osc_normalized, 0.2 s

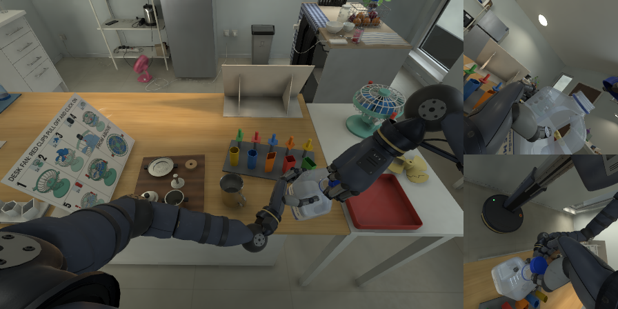R 489 -87 1193, 36 19 -91, -87 41 -26, 33, tips 14 23 124, 23 70 126, 5 71 125, -10 43 56, -22 42 51. L 557 -40 1073, 57 -82 0, -78 -54 -32, 61, tips 10 -7 124, 21 -83 126, 3 -83 126, -12 -85 122, -28 -84 109. Base. Head 22 48. Camera 126 30 1620, 62 25 -74, 38 -93 0

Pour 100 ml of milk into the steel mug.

[0.003, 0.007, -0.002, 0.000, 0.000, 0.000, 0.64, 0.000, 0.000, 0.000, 0.000, 0.000, 0.000, 0.000, 0.000, 0.000, 0.000, 0.000, 0.000, 0.000, 0.000, 0.000, 0.006, -0.006, 0.000, 0.017, -0.012, -0.019, 0.05, 0.000, 0.000, 0.000, 0.000, 0.000, 0.000, 0.000, 0.000, 0.000, 0.000, 0.000, 0.000, 0.000, 0.000, 0.000, 0.000, 0.000, 0.000, 0.000, 0.000]
